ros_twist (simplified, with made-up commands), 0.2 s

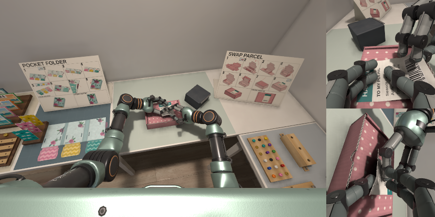R 529 -45 898, 47 72 -51, 53 23 81, 15, tips 0 -16 146, 12 15 146, -12 16 146. L 580 -13 885, 22 -86 -46, -97 -18 -15, 10, tips 0 14 146, 12 -13 146, -12 -12 146. Base. Head 0 56. Camera 121 0 1546, 56 0 -83, 0 -100 0

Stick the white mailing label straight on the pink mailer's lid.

right_twist: {linear: {x: -0.003, y: 0.000, z: -0.001}, angular: {x: 0.00, y: 0.00, z: 0.00}}
right_gripper: {position: 0.015}
right_thumb: {thumb_x: 0.000, thumb_y: 0.000, thumb_z: 0.000}
right_index: {index_x: 0.000, index_y: 0.000, index_z: 0.000}
right_middle: {middle_x: 0.000, middle_y: 0.000, middle_z: 0.000}
left_twist: {linear: {x: 0.000, y: 0.000, z: 0.000}, angular: {x: 0.00, y: 0.00, z: 0.00}}
left_gripper: {position: 0.013}
left_thumb: {thumb_x: 0.000, thumb_y: 0.000, thumb_z: 0.000}
left_index: {index_x: 0.000, index_y: 0.000, index_z: 0.000}
left_middle: {middle_x: 0.000, middle_y: -0.005, middle_z: 0.003}
cmd_vel: {linear: {x: 0.000, y: 0.000}, angular: {z: 0.00}}
head: {pan: 0.00, tilt: 0.00}
